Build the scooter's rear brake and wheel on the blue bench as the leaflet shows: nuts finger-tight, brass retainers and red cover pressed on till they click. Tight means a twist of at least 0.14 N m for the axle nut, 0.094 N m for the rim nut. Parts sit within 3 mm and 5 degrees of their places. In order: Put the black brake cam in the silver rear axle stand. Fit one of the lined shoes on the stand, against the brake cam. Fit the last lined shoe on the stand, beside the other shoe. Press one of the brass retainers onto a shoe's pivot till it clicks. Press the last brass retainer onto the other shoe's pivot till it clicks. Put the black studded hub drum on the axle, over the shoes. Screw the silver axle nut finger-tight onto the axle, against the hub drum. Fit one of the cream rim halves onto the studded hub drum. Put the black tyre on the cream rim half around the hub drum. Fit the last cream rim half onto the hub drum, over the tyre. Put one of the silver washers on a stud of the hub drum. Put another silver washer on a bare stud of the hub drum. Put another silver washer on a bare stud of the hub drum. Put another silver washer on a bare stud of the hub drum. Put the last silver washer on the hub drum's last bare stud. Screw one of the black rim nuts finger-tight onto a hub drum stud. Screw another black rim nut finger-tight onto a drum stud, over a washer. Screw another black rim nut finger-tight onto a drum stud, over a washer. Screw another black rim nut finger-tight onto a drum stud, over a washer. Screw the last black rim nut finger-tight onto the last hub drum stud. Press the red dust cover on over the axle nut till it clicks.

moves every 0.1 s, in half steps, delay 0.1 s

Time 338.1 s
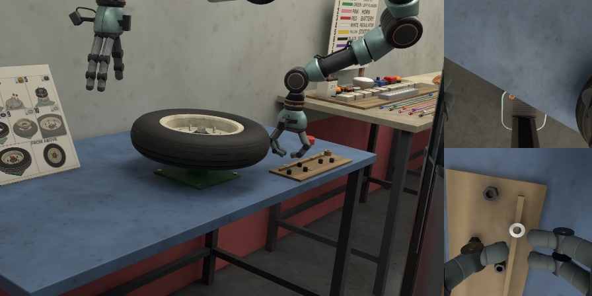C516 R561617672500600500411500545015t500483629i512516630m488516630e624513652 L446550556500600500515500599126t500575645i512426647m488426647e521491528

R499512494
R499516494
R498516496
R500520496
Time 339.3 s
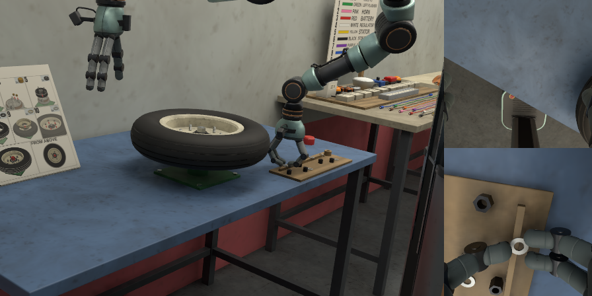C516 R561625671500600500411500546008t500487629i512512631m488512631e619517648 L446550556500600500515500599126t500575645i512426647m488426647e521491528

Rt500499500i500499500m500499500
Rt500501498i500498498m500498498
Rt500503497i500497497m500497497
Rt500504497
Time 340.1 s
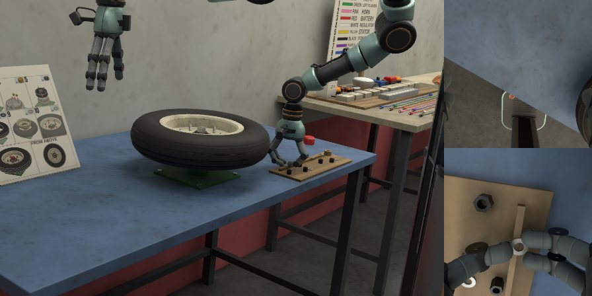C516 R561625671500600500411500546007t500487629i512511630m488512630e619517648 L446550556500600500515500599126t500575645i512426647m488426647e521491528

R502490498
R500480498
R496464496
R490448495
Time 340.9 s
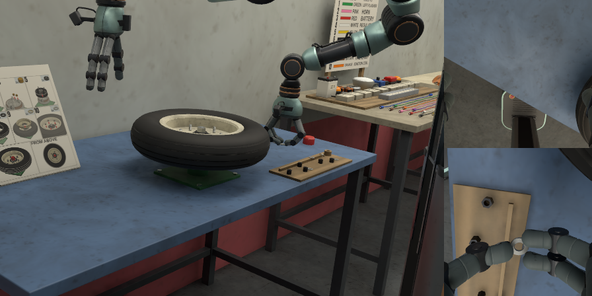C516 R555603670500600500412500547007t500487629i512512630m488512630e626510657 L446550556500600500515500599126t500575645i512426647m488426647e520491528

R445402483500502500500
R430418479
R412450476500504500500
R396476470
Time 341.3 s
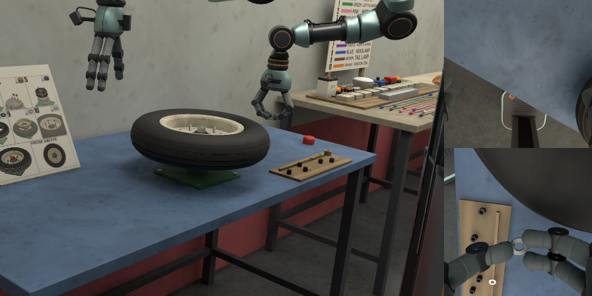C516 R541587666500600500413500548007t500487629i512512630m488512630e618511659 L446550556500600500515500599126t500575645i512426647m488426647e520491528

R391492465
R389496465500502500500
R393502468500504500500
R400506470
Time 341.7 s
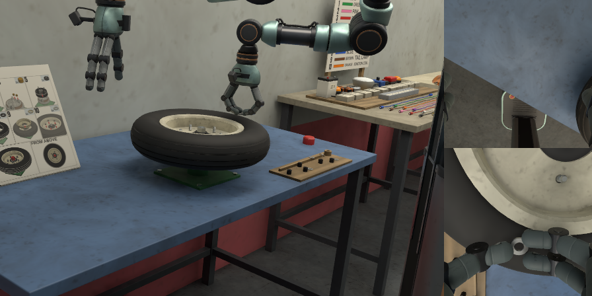C516 R518586660500600500414500550007t500487629i512512630m488512630e596521645 L445550556500600500515500599126t500575645i512426647m488426647e521491528

R416510474
R444512481
R471508489
hold
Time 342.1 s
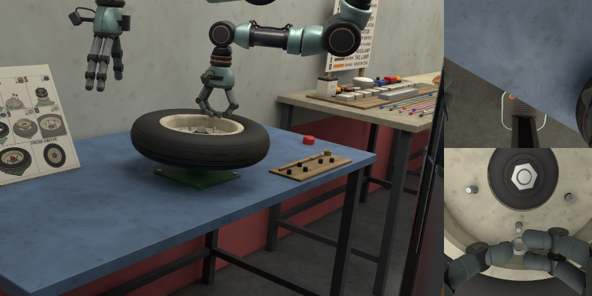C516 R504589656500600500414500551007t500487629i512512630m488512630e582522638 L445550556500600500515500599126t500575645i512426647m488426647e521491528

hold
hold
hold
hold
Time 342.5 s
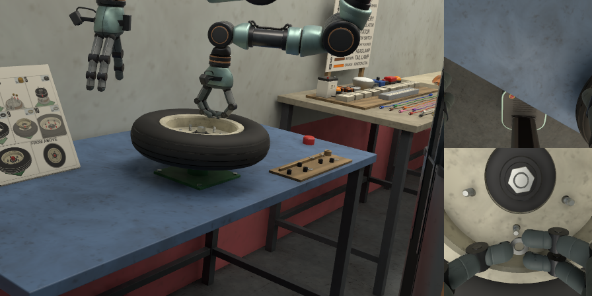C516 R504589656500600500414500551007t500487629i512512630m488512630e582522638 L446550556500600500515500599126t500575645i512426647m488426647e521491528

R500500500
hold
R502498500
hold
hold
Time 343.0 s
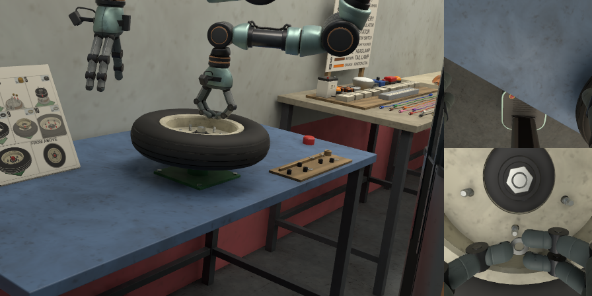C516 R504589656500600500414500551007t500487629i512512630m488512630e582522639 L446550556500600500515500599126t500575645i512426647m488426647e521491528

hold
R502506496
R505516494
R505520492
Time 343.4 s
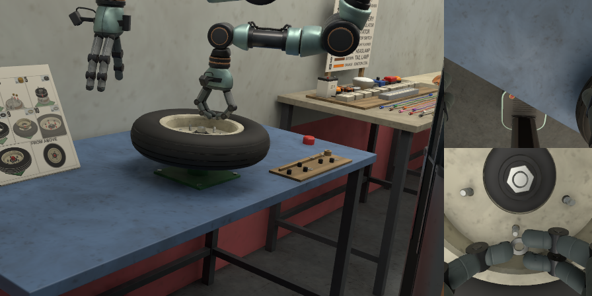C516 R504591656500600500414500551007t500487629i512512630m488512630e582522638 L446550556500600500515500599126t500575645i512426647m488426647e521491528

R507520495
R504516496
R502512498
R502508498
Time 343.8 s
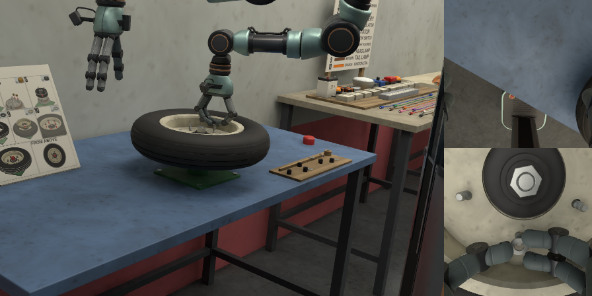C516 R505595655500600500414500551007t500487629i512512630m488512630e582522637 L446550556500600500515500599126t500575645i512426647m488426647e521491528

R502508498
R502510498
R500510498
R500510498
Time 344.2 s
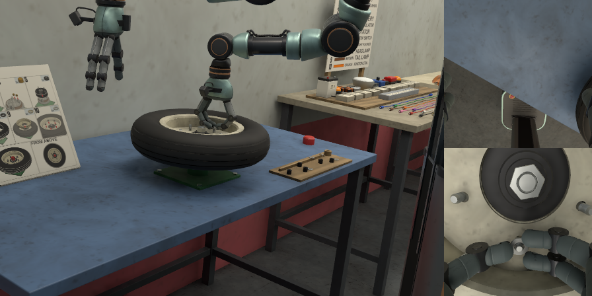C516 R505597655500600500414500551007t500487629i512512630m488512630e581522637 L446550556500600500515500599126t500575645i512426647m488426647e521491528

R502510498
R502506498500502500500
Rt500503498i500497498m500497498
Rt500501500i500499500m500499500
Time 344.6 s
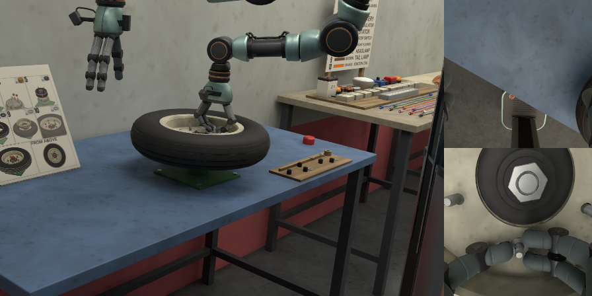C516 R505599655500600500414500551007t500487629i512512630m488512630e580522636 L446550556500600500515500599126t500575645i512426647m488426647e521491528

Rt500499500i500501500m500501500
Rt500498500i500502500m500502500
Rt500496500i500504500m500504500
hold
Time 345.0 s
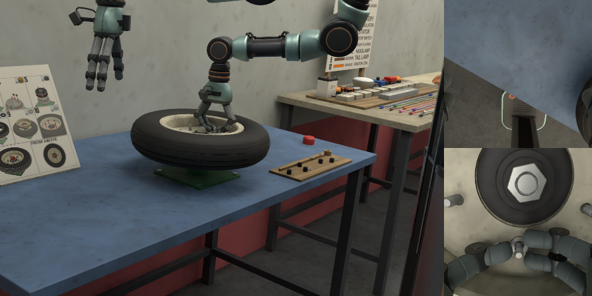C516 R505599655500600500414500551011t500485629i512513631m488513630e580522636 L446550556500600500515500599126t500575645i512426647m488426647e521491528

hold
hold
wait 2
R502494498
R502488498
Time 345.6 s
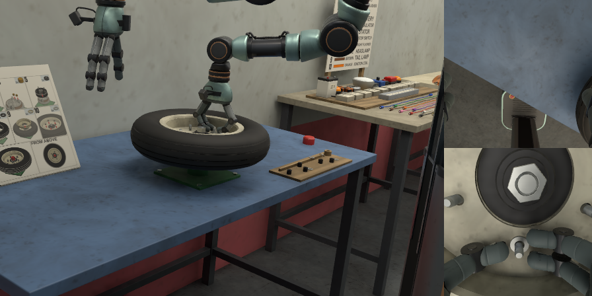C516 R505599655500600500414500551015t500483629i512516631m488516631e580522636 L446550556500600500515500599126t500575645i512426647m488426647e521491528

R504472500
R510456503
R537442518
R565440532
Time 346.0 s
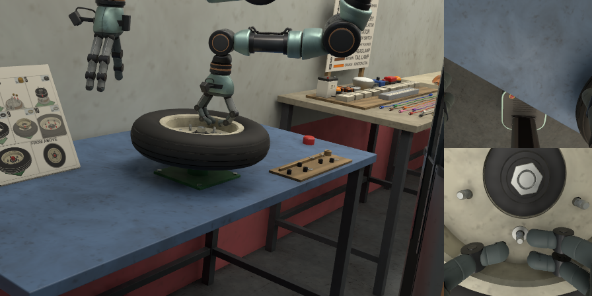C516 R507591657500600500414500551015t500483629i512516631m488516631e585522639 L445550556500600500515500599126t500575645i512426647m488426647e521491528

R588460545
R602482552
R603496554
R605500556
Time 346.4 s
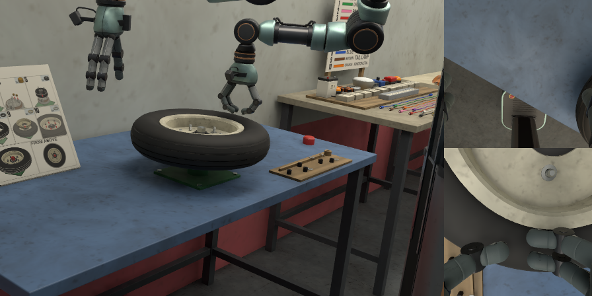C516 R527586667500600500414500551015t500483629i512516631m488516631e605517654 L446550556500600500515500599126t500575645i512426647m488426647e521491528

R598514551
R596528549
R594542547
R594550547
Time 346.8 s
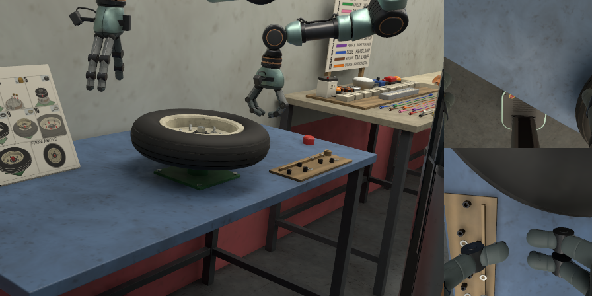C516 R547591678500600500414500551015t500483629i512516631m488516631e620505667 L446550556500600500515500599126t500575645i512426647m488426647e521491528

R590556545
R590556547
R588554545
R590554545
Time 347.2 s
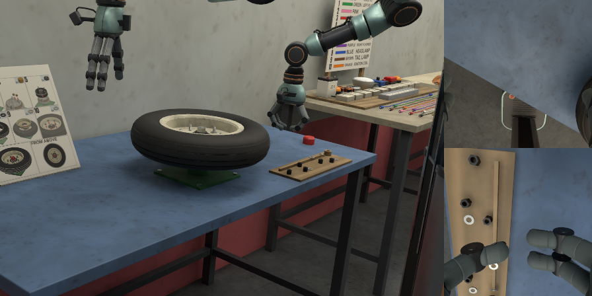C516 R565603688500600499414500551015t500483629i512516631m488516631e627499669 L446550556500600500515500599126t500575645i512426647m488426647e521491528

R590556545
R586554544
R573544537
R558532528
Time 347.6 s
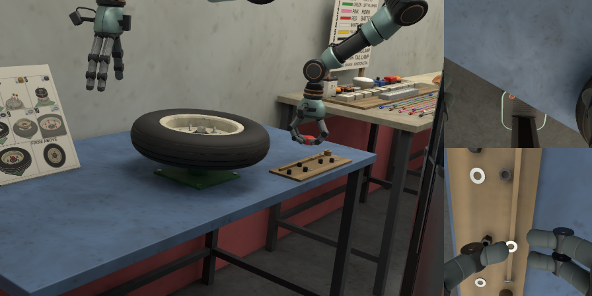C516 R582615697500600499414500551015t500483629i512516631m488516631e630499668 L446550556500600500515500599126t500575645i512426647m488426647e520491528

R531516513
R512504503
hold
hold
hold
